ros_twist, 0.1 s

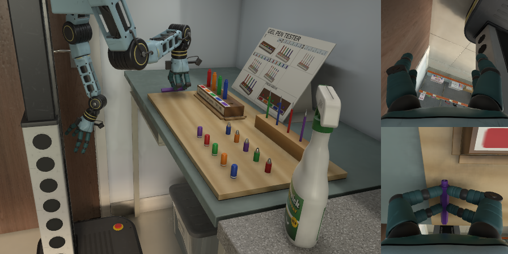R 389 23 941, 3 1 -100, 2 -100 -1, 5, tips 19 -10 108, 19 11 108, -19 10 108, -19 -11 108. L -20 284 642, -51 8 -86, 27 -93 -25, 112, tips 19 66 131, 19 -66 131, -19 -66 131, -19 66 131. Base. Camera 15 -1149 1323, 32 86 -40, 94 -32 5

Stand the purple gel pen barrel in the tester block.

right_twist: {linear: {x: 0.069, y: -0.178, z: 0.140}, angular: {x: 0.32, y: -1.06, z: 0.34}}
right_gripper: {position: 0.000}
right_thumb: {thumb_x: 0.000, thumb_y: 0.000, thumb_z: 0.000}
right_index: {index_x: 0.000, index_y: 0.000, index_z: 0.000}
right_middle: {middle_x: 0.000, middle_y: 0.000, middle_z: 0.000}
right_ring: {ring_x: 0.000, ring_y: 0.000, ring_z: 0.000}
left_twist: {linear: {x: 0.000, y: 0.000, z: 0.000}, angular: {x: 0.00, y: 0.00, z: 0.00}}
left_gripper: {position: 0.112}
left_thumb: {thumb_x: 0.000, thumb_y: 0.000, thumb_z: 0.000}
left_index: {index_x: 0.000, index_y: 0.000, index_z: 0.000}
left_middle: {middle_x: 0.000, middle_y: 0.000, middle_z: 0.000}
left_ring: {ring_x: 0.000, ring_y: 0.000, ring_z: 0.000}
cmd_vel: {linear: {x: 0.000, y: 0.000}, angular: {z: 0.00}}
